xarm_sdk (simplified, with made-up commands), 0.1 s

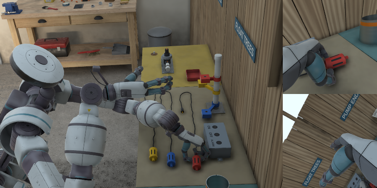R 667 -255 582, 70 72 3, 72 -69 -6, 119, tips 21 -14 152, 30 130 154, 6 130 155. L 867 -143 6, 6 -34 -94, -98 15 -12, 19, tips 24 -30 133, 26 -84 135, 9 -55 88. Base. Camera 598 -1403 1211, 1 85 -53, 100 -6 -7
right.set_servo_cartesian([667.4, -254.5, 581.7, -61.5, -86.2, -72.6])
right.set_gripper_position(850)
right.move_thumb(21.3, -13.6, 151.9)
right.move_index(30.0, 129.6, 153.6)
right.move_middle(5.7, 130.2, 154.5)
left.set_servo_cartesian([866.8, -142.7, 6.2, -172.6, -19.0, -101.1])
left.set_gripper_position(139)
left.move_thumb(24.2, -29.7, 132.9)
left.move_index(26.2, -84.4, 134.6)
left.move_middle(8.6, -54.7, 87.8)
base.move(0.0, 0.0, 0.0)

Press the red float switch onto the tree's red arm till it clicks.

right.set_servo_cartesian([667.4, -254.6, 581.7, -61.5, -86.2, -72.7])
left.set_servo_cartesian([862.4, -140.6, 32.1, -170.8, -16.3, -103.6])
left.set_gripper_position(32)
left.move_thumb(26.0, -46.0, 127.9)
left.move_index(28.6, -68.4, 128.6)
left.move_middle(8.6, -54.7, 83.8)
